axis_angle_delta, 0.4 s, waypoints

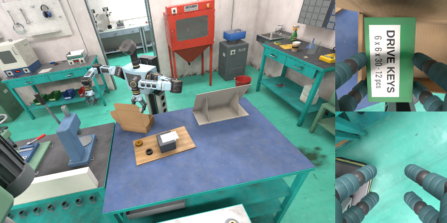R 422 -321 121, 17 4 -98, 26 -97 0, 30, tips 18 -23 131, 19 22 131, -19 23 131, -19 -23 131. L 353 252 173, 16 7 -98, 36 -93 -1, 46, tips 19 30 131, 19 -32 131, -19 -33 131, -19 30 131. Base. Camera 1082 1155 936, -62 -52 -58, -57 81 -13

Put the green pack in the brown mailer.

right position: 0.0 0.0 0.0; rotation: 0.22 -0.96 0.17 0.1; gripper: 2.9; thumb: 0.0 0.1 -0.1; index: 0.0 0.0 0.0; middle: 0.0 0.0 0.0; ring: 0.0 0.0 0.0
left position: 1.0 -5.1 -6.0; rotation: -0.07 -0.01 -1.00 4.6; gripper: 3.1; thumb: 0.0 -1.8 -0.4; index: 0.1 2.9 -0.9; middle: 0.1 1.7 -0.4; ring: 0.1 -1.7 -0.4
base: 0.0 0.0 0.0
